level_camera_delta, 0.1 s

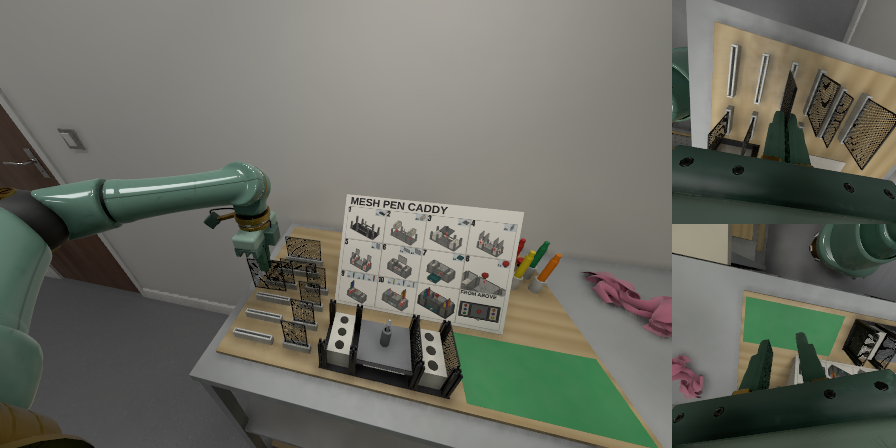R 445 266 118, 0 100 -1, -98 0 -21, 29. L -170 383 392, 0 100 1, 17 -1 98, 2. Base. Camera 546, 0 56 83, 100 0 0

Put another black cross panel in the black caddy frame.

R500500500 L512468472500483500498 B500500500
